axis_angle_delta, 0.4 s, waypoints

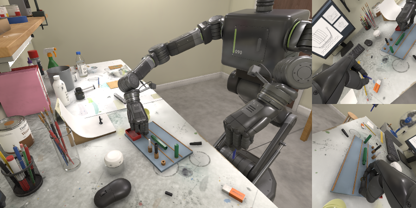R 584 -110 7, 0 0 -100, 23 97 0, 2, tips 18 34 106, 19 58 108, 6 43 66, -10 41 58, -21 40 53. L 519 270 163, 0 0 -100, -94 34 0, 0, tips 15 -35 125, 16 -53 126, 7 -44 68, -10 -41 61, -22 -40 55. Base. Camera 898 478 511, -48 -73 -48, -82 57 -4

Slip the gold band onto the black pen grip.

right position: 0.0 -0.1 2.1; rotation: -0.79 0.52 0.31 0.2; gripper: 0.0; thumb: 0.0 0.2 -0.1; index: 0.1 -0.4 -0.1; middle: 0.0 0.1 0.0; ring: -0.1 0.1 -0.1; little: 0.0 0.0 -0.1
left position: 0.0 0.0 0.0; thumb: 0.1 -0.7 -0.2; index: 0.1 0.5 -0.1; middle: 0.0 0.0 0.0; ring: 0.0 0.0 0.0; little: 0.0 0.0 0.0
base: 0.0 0.0 0.0
